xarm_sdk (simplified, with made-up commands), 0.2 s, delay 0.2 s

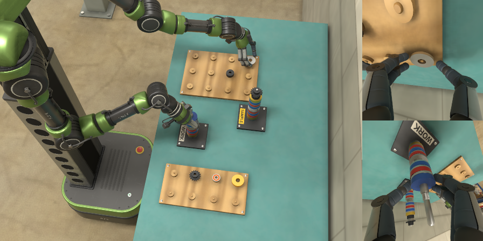R 499 -15 153, 25 41 -87, -70 70 12, 37, tips 0 -27 144, 12 28 146, -12 25 146. L 707 393 22, 41 -26 -88, 34 93 -12, 55, tips 0 37 145, 12 -36 147, -12 -36 147. Base. Camera 672 -815 1604, -13 47 -87, 99 16 -6
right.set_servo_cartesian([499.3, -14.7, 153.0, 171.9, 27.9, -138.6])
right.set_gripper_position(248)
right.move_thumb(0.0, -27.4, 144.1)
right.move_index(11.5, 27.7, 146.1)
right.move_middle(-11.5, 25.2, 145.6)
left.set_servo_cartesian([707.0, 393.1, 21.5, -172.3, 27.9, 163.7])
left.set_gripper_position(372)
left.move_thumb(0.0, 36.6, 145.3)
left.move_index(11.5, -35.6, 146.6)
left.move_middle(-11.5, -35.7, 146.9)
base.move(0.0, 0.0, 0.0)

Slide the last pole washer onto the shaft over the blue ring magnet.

right.set_servo_cartesian([496.3, -18.0, 151.0, 171.8, 27.7, -138.7])
right.set_gripper_position(270)
right.move_thumb(0.0, -29.9, 144.2)
right.move_index(11.5, 29.9, 146.1)
right.move_middle(-11.5, 27.5, 145.8)
left.set_servo_cartesian([707.0, 392.6, 20.3, -172.0, 27.9, 163.8])
left.set_gripper_position(253)
left.move_thumb(0.0, 30.5, 144.4)
left.move_index(11.5, -29.3, 145.7)
left.move_middle(-11.5, -28.9, 146.0)
base.move(0.1, 0.1, 0.0)
